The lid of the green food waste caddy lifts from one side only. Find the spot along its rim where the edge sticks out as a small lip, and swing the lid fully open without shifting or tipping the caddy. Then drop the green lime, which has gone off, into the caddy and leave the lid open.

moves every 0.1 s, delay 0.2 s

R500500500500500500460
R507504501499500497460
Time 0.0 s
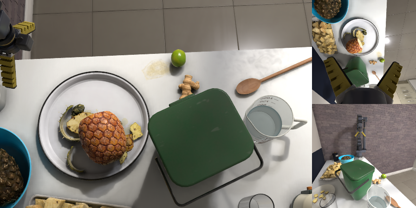C574 R430681327499600500521500598088e383618335

R516510502498501492460
R525515503496501487460
R531519504495501484460
R534521505495501482462
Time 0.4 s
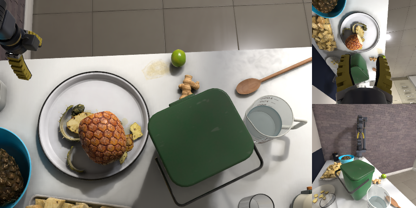C574 R436685328510599497522501598039e385620337

R535522505495501482500
R535521505495501481500
R534521505495502482500
R535521505495502482500
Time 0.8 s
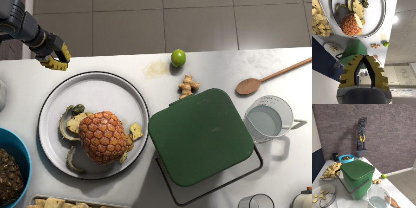C574 R449693330532594490523502597000e389623341

R536522505495501481500
R535521505495501481500
R535521505495501481500
R535523505495501481500
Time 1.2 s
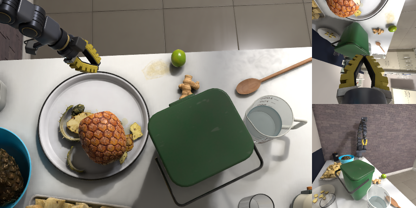C574 R464703332556581482526503596000e397631347

R536522505495502481500
R536522505495502482500
R535522505494501482500
R534522505494501482500
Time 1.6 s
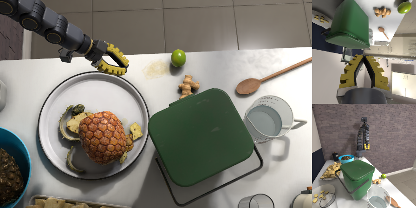C574 R479712334575561475530503595000e409644358

R534524505495501481500
R534527504496501481500e522562517
R532529502496500482500e528553501
R529531497495501482500e533545489
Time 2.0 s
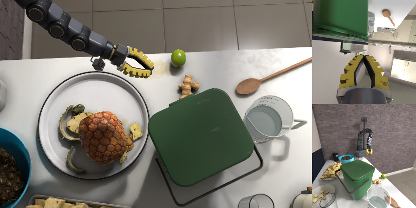C574 R496723335589533469532502595000e422674373

R526533492495502482500
R520532489496502484500
R514528488496502487500
R508518491497501492500
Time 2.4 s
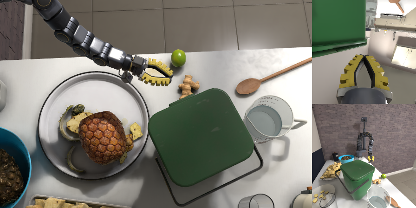C574 R506735334594511467534501594000e433688368

R503508495499500496500
hold
hold
R501499499
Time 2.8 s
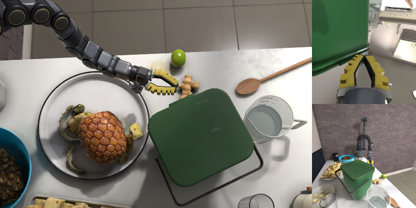C574 R509742331594500465535500594000e440700361

R505498491
R508498482
R508498482
R506499487
R503500493
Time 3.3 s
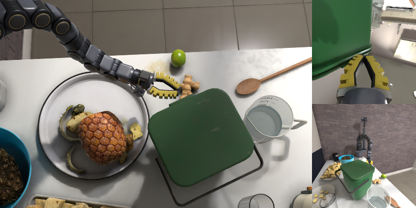C574 R511741327594500465535500594000e442700357

R501496497
R501476498
R502457498
R502455496500500502500
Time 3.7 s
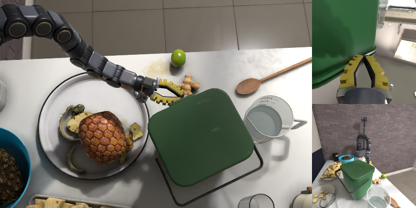C574 R512740323594500466534500594000e442696354

R503465493501500504500
R503470492502500504500
R504469490502500504500
R507463483502500506500
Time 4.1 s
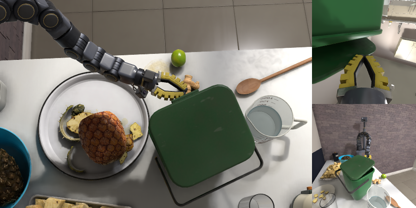C574 R514724321594503466534500594000e439685355

R510457476502500508500
R513456470503500509500
R515460467503500508500
R517465461502500506500
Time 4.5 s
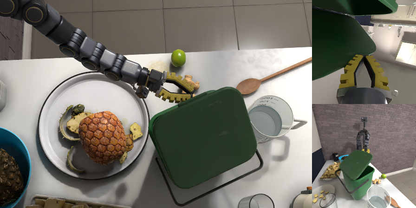C574 R517708314593512466535500594000e436671349

R518469457501500504500
R519476455
R521483454
R521490454
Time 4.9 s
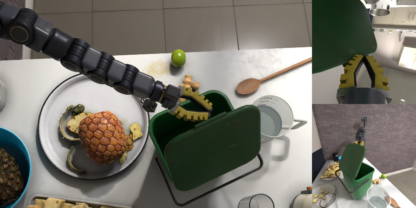C574 R524692298591523466535500594000e437660331

R520495456
R516500464
R511503474
R507502486
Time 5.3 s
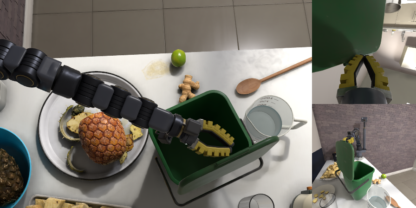C574 R533687278591523466535500594000e443662311

R503501495
hold
hold
hold
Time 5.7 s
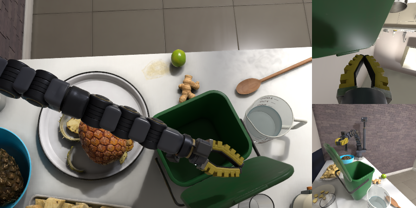C574 R536688271591523466535500594000e446666305

R497506512502498504500
R494513525504497508500
R491519534505496511500
R490525541505495513540
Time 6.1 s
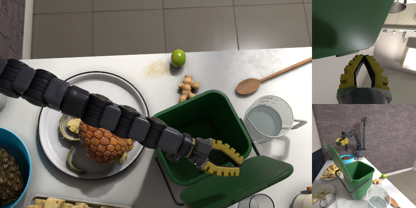C574 R535690274591527469533499594000e445664308

R490526545505495514540
R489525544505495513540
R489525544504495512540
R490526545503495512527
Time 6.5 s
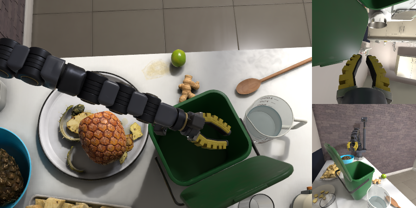C574 R531700292586546477527498596036e443660318

R490527545503496512500
R490525543502496512500
R490525544502496512500
R490525545501496511500
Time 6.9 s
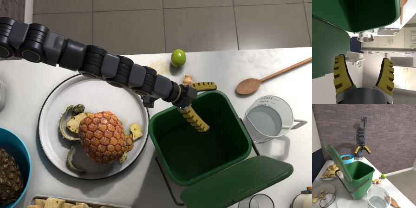C574 R526711311578561485521497598069e444660329

R489525545500496510500
R489525544500496510500
R490525545500496509500
R490525544499496509500
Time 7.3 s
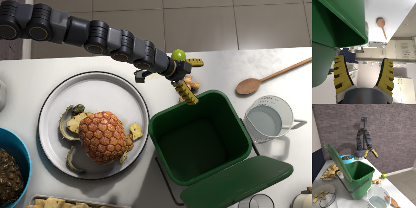C574 R522721328569572490516499599069e444662338

R489526543499497508500
R490527544499497508500
R491530542499497508500
R492532538499498507500
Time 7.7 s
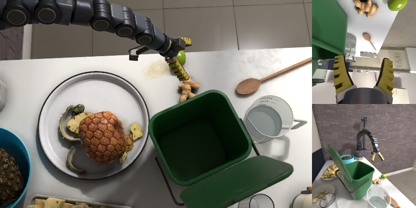C574 R517732347559580492511502599069e445668350

R493536530500500507500
R496539524501501506500
R498541517502502505500
R499539512503502505500
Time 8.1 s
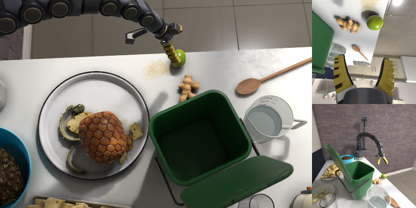C574 R514746364550586492508504600069e447678357

R501534506503503504500
R501527502503503503500
R501515501
R501505500
